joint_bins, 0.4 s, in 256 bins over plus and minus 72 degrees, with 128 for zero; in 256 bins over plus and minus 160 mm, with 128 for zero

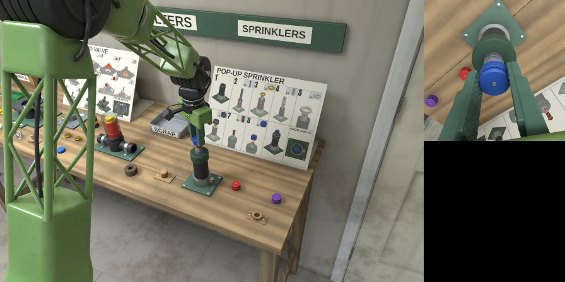R joints -6 20 114 0 46 29, 695 69 175, 0 0 -100, 39 92 0, 29. Torso joints 547. Base. Camera 23 -413 799, 67 43 -60, 50 -86 -6

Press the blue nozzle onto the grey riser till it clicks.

128 128 128 128 128 128 47 128 128 128 128
